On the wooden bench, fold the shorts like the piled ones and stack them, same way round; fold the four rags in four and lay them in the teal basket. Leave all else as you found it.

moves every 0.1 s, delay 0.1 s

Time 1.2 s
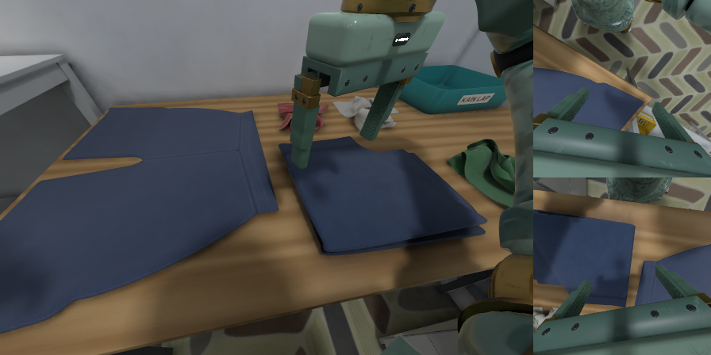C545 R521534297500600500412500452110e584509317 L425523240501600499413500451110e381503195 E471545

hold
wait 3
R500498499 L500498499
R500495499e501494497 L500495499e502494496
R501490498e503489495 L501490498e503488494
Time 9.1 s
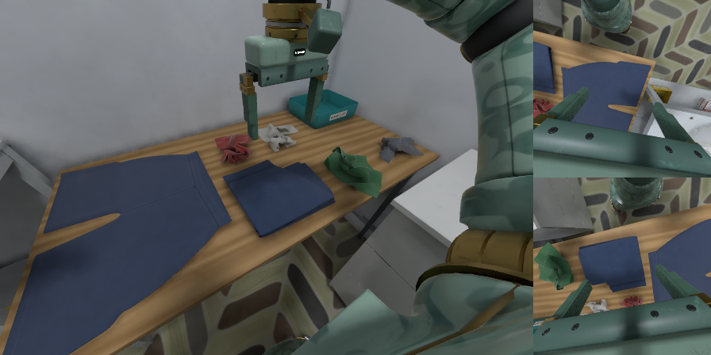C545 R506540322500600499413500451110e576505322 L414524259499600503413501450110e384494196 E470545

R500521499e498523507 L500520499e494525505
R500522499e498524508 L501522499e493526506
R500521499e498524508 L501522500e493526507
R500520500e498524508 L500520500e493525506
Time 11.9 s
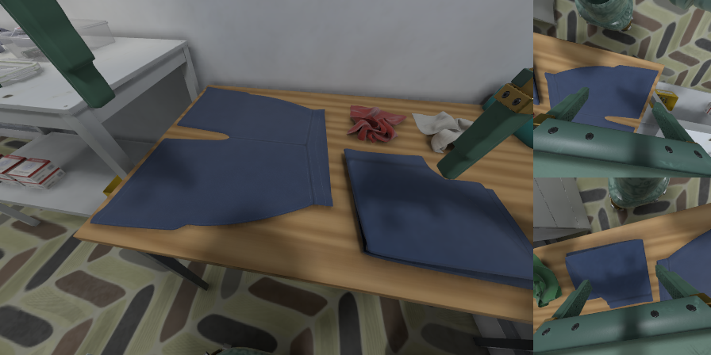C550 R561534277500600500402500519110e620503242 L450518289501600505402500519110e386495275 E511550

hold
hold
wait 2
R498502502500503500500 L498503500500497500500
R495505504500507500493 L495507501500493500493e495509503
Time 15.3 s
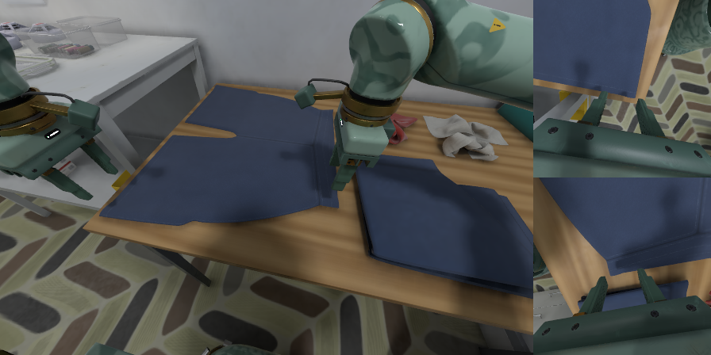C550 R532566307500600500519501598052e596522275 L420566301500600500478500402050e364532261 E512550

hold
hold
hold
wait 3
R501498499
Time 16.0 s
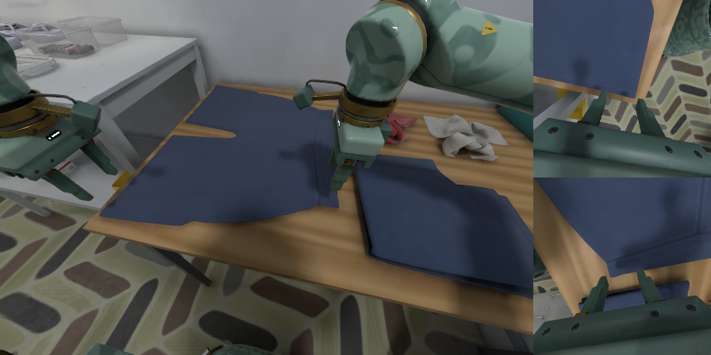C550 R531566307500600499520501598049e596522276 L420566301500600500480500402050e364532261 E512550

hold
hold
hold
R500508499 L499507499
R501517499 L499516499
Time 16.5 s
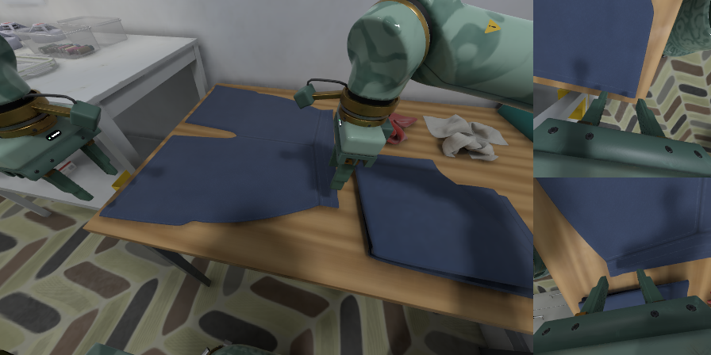C550 R532566307500600499520501598049e596522275 L420566301500600500480500402050e364532261 E512550

R501525500 L498524500
R501527500e503521501 L498527500
R500523499 L498523500
R500516499 L499516500
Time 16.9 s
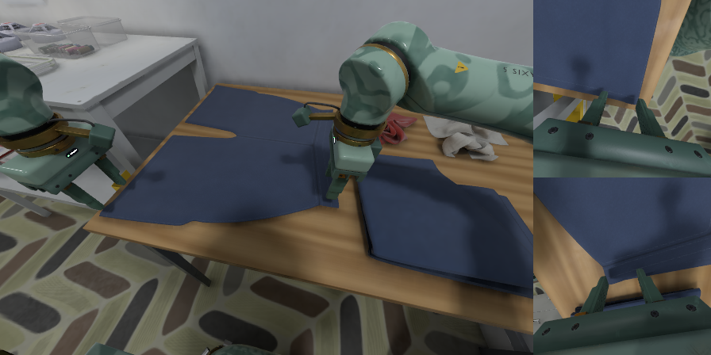C550 R532576307500600499520501598049e597529276 L419576301500600500480500402050e363535258 E512550

R500511499 L500511499
R500508499 L500508499
R500504499 L500505499
R500502499
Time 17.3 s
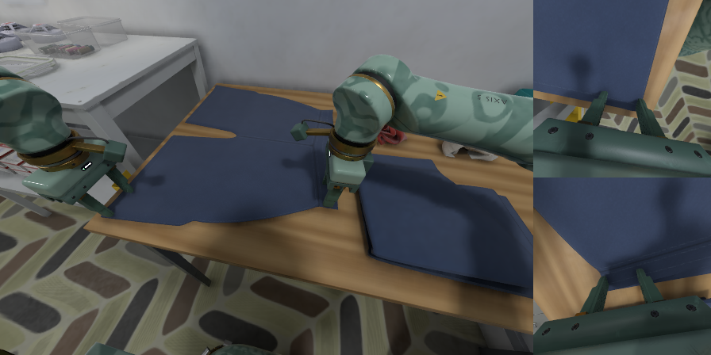C550 R532582307500600500520500598049e597533276 L419582301500600500480500402050e362536257 E512550

hold
hold
L500501500
L500502500
hold
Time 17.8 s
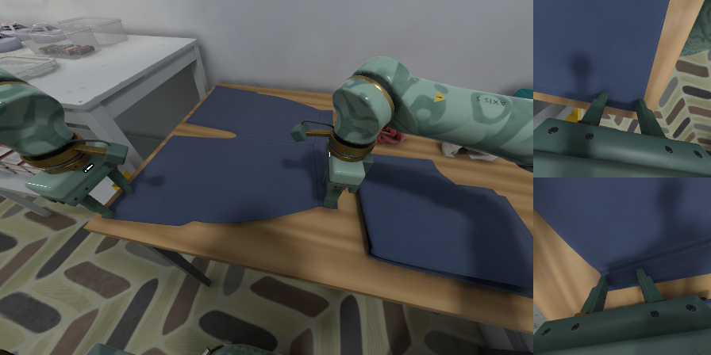C550 R532582308500600500520500598049e598533276 L419583301500600500480500402050e362536257 E512550

hold
R500502499500500500495 L500500500500500500495
hold
hold
hold
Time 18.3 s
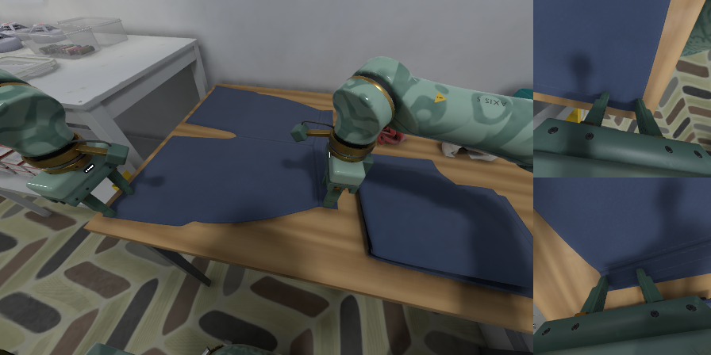C550 R532582308500600500520500598049e598533276 L419583301500600500480500402045e362536257 E512550

hold
hold
R500502500500500500495 L500501500500500500495
hold
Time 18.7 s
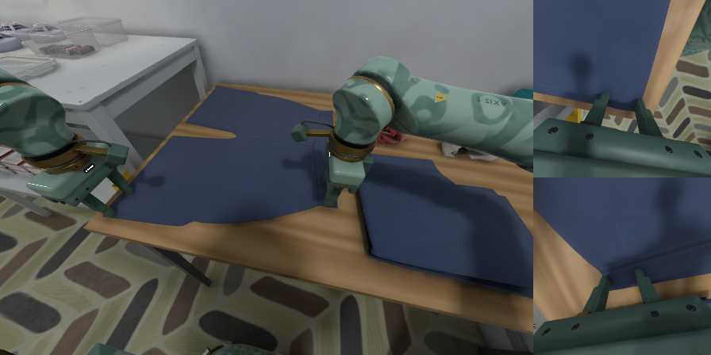C550 R532582308500600500520500598045e598533276 L419583301500600500480500402045e362536257 E512550

hold
hold
R500502499499500500495 L500500499500500500495
hold
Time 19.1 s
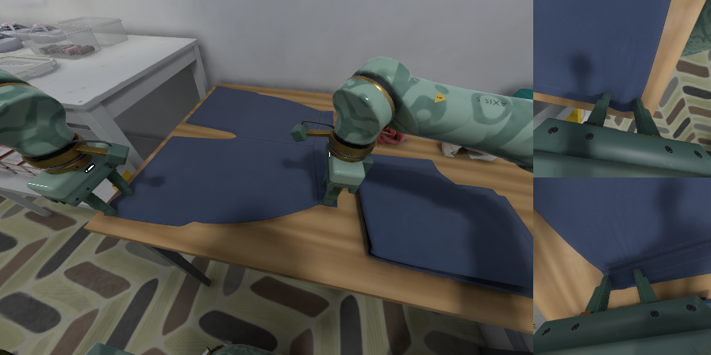C550 R532582308500600500520500598040e598533276 L419583301500600500480500402040e362536257 E512550

hold
hold
R501502499500500500495 L500501500499500500495
hold
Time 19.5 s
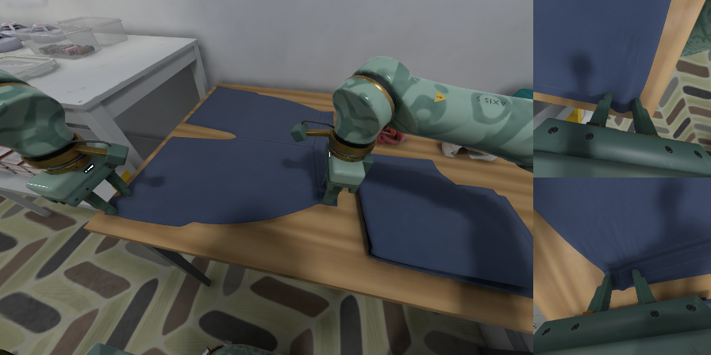C550 R532582308500600500520500598031e598533276 L419583301500600500480500402030e362536257 E512550

L500500500500500500500
hold
R500502499499500500494 L500501500500500500495
hold
L500500499500500500497
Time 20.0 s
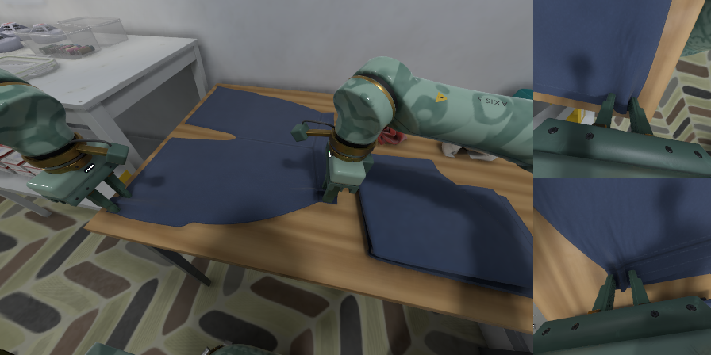C550 R532582308499600500520500598025e598533276 L419583301500600500480500402026e362536257 E512550

hold
R501502499500500500495 L500501499500500500497
hold
hold
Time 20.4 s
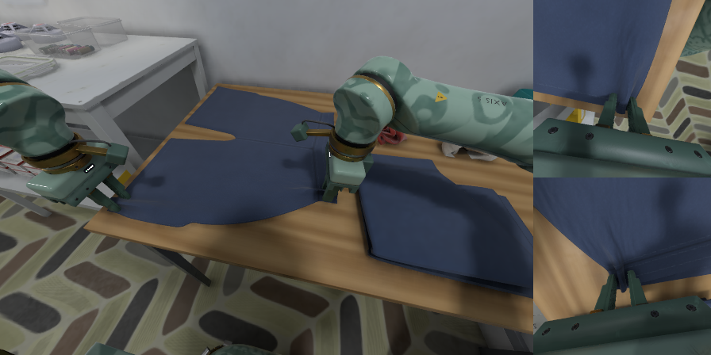C550 R532582308499600500520500598020e598533276 L419583301500600500480500402020e362536257 E512550

hold
R500502499500501499494 L499501500500500500495
hold
R501502499499500500500
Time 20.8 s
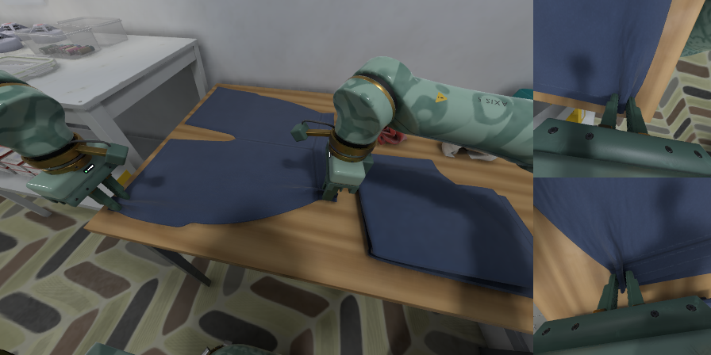C550 R532582308500600501520499598015e598533276 L419583301500600500480500402015e362536257 E512550

hold
R500502500499500500495 L500500500499500500495
hold
hold
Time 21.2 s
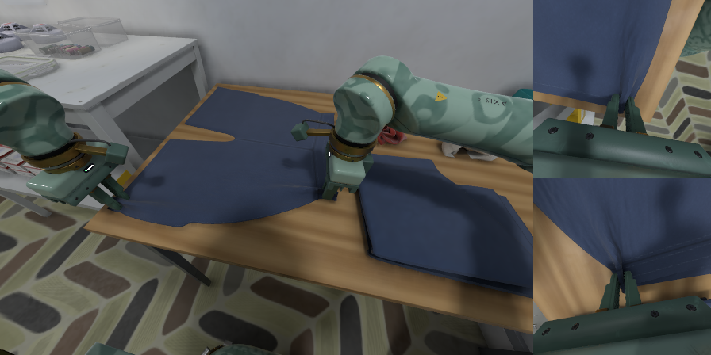C550 R532582308499600500520500598010e598533276 L419583301501600500480500402013e362536257 E512550

R501502499
R501502499500500500497 L500501499500500500495
hold
hold
R500502500500500499500
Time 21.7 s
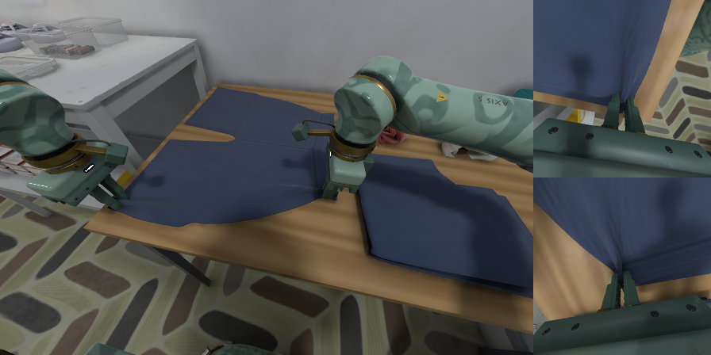C550 R532582308499600500520500598007e598533276 L419583301501600500480500402010e362536257 E512550

L499501500500500501495
hold
L500501499500500500500
hold
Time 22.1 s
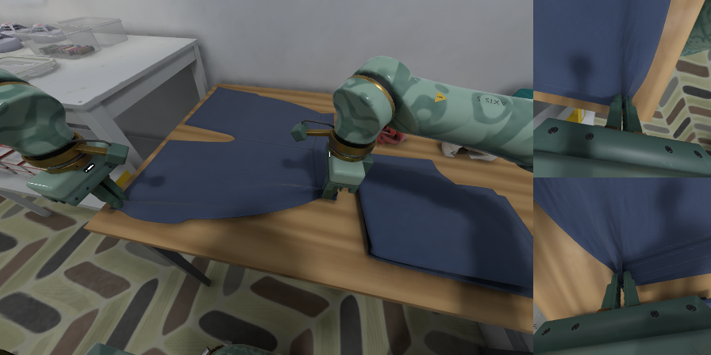C550 R532582308500600500520500598007e598533276 L419583301500600500480500402005e362536257 E512550

hold
L499501500499500500490
hold
hold
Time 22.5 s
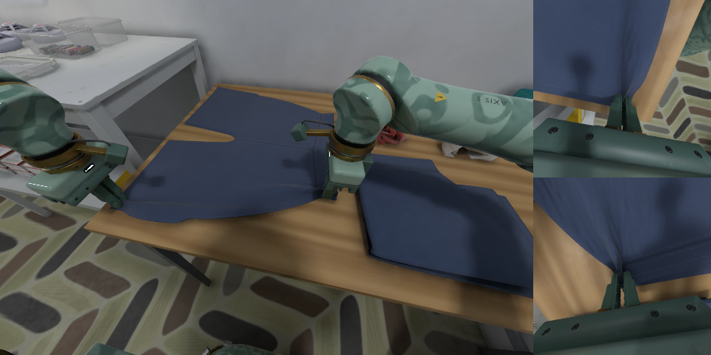C550 R532582308500600500520500598007e598533276 L419583301500600500480500402004e362536257 E512550

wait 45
L500501499
hold
hold
L500502500500500500500
hold
hold
hold
hold
hold
Le499501499
Le499501499
Le499499498
L500502499e499500499
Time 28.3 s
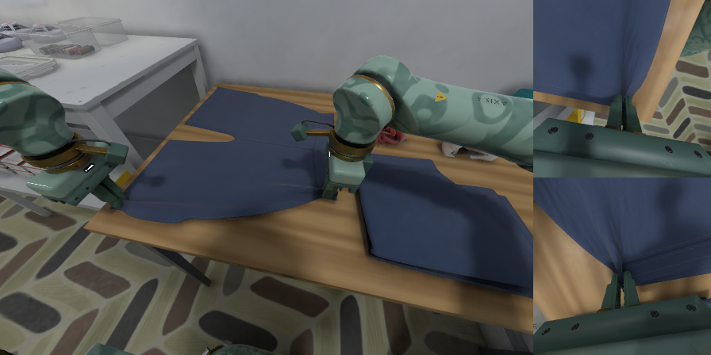C550 R532582308500600500520500598007e598533276 L419583301500600500480500402004e362536257 E512550

Le499500498
Le499499498
Le499500499
Le499500500
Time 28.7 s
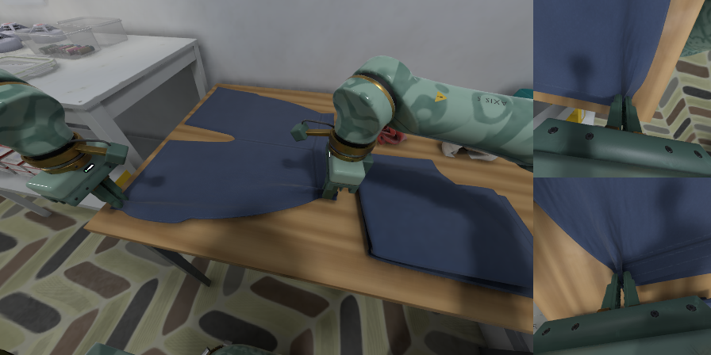C550 R532582308500600500520500598007e598533276 L419583301500600500480500402004e362536257 E512550

Le499499498
L499502499e499499499
L499501499e499499499
R501499499 L500496499e500500501
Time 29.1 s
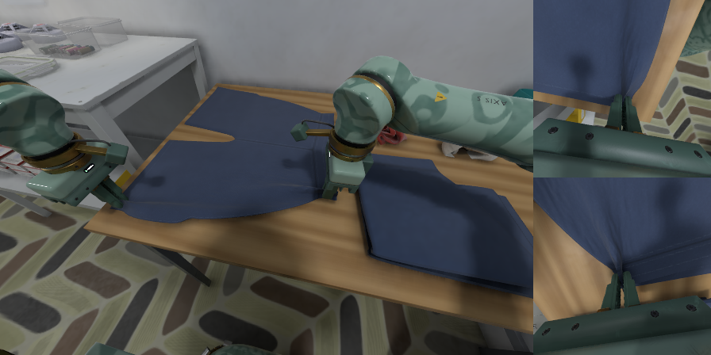C550 R532582308500600500520500598007e598533276 L419583301500600500480500402004e362536257 E512550

R501496499 L500490499e501500502
R500491499 L500482499e501498503
R500486498 L500476499e501497504
R500485498 L500475499e502497506
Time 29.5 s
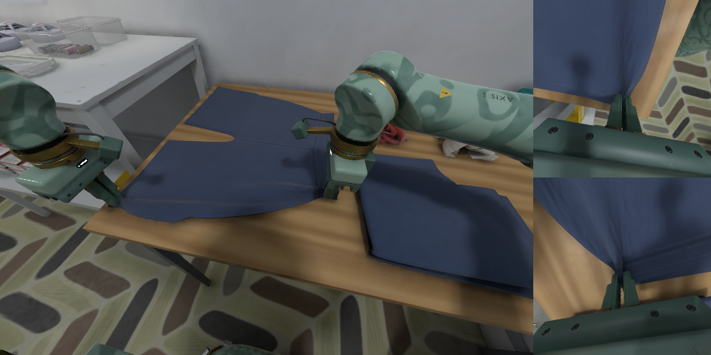C550 R532579307500600500520500598007e598531276 L419577301501600500480500402004e363535258 E512550

R500487498 L501476500e502497507
R500486497 L501475500e502497508
R500486496 L500475499
R499486496 L499475498
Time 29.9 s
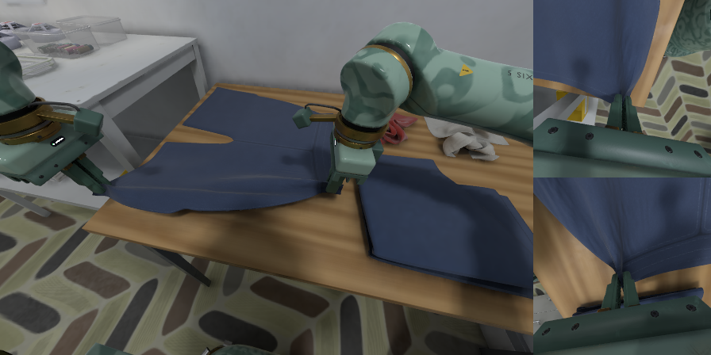C550 R532573306500600500520500598007e598527275 L420566300501600500480500402004e364533261 E512550

R499486494 L499475497
R499486492 L499476496
R499487491 L499476496
R498487490 L499476496
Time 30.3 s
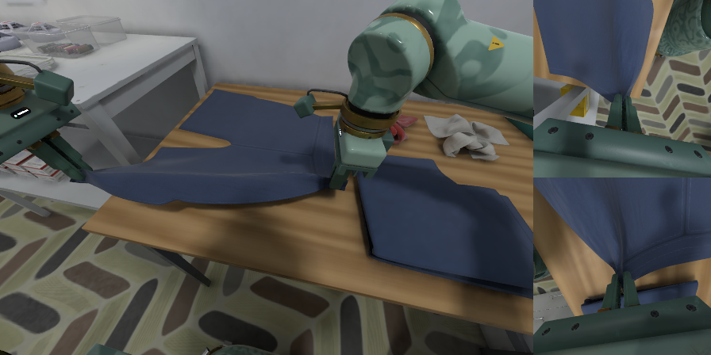C550 R531567304500600500520500598007e598524275 L420556299501600500480500402004e365531263 E512550

R498487490 L499476496
R498487490 L499475496
R499487490 L499475498e504485502
R499486490 L499475499e503479498
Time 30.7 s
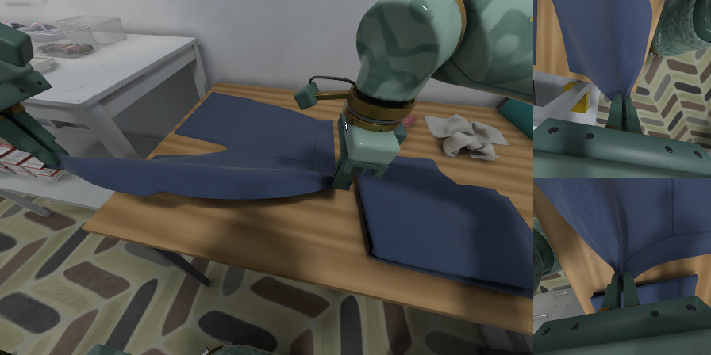C550 R530562300500600500520500598007e598521274 L419546298501600500480500402004e366528265 E512550

R498486490 L499476500e503477496
R498487490 L500475501
R499488490 L501476502
R499489491 L500480502
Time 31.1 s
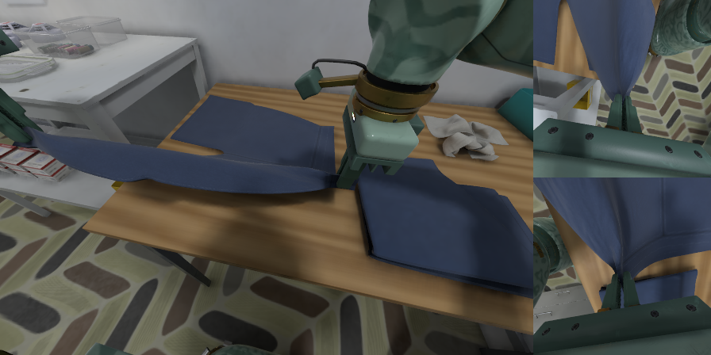C550 R530556295500600500520500598007e597516273 L419534299501600499480500402004e368516265 E512550

R499492494e499499500 L499486501
R500497497e500504503
Re500502503 L501499501
hold
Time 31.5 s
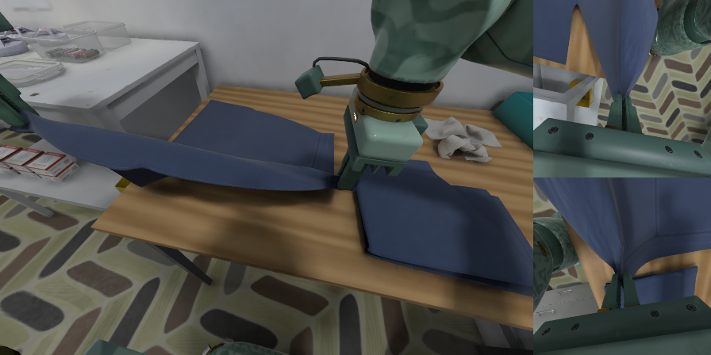C550 R530556295499600500520500598007e597519274 L420533301501600500480500402004e369516266 E512550

hold
hold
R500500500
hold
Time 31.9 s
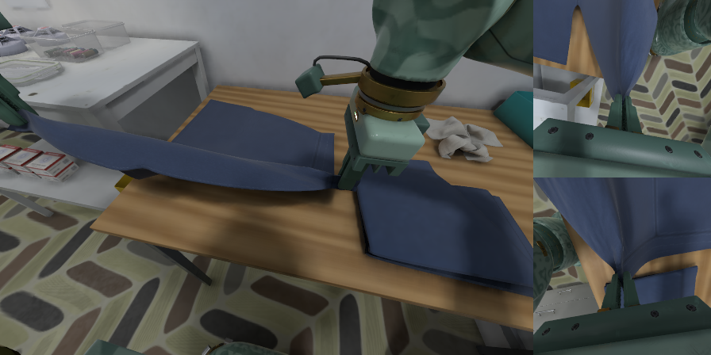C550 R530556295500600500520500598007e597519274 L420532301501600500480500402004e369515266 E512550

hold
hold
hold
hold
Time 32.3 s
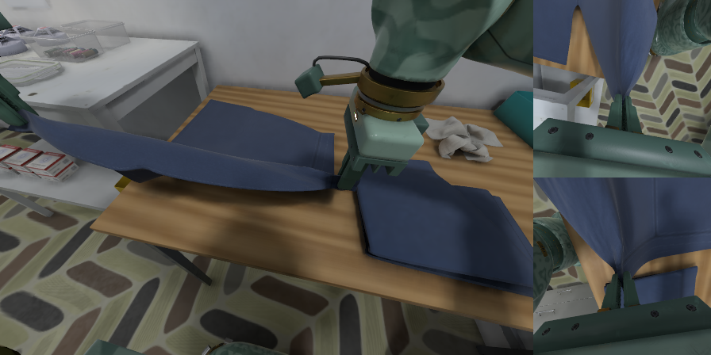C550 R529556295500600500520500598007e597519274 L420532301501600500480500402004e369515266 E512550

B501500500
B503500500
B507500500
B511500500
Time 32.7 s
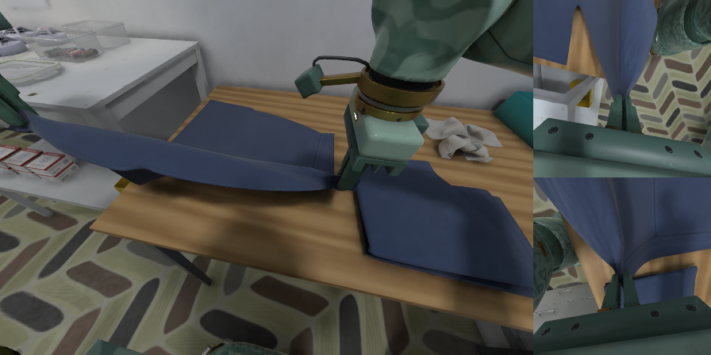C550 R529556295500600500520500598007e597519275 L420532301501600500480500402004e369515266 E512550

B514500500
B516500500
B518500500
B519500500
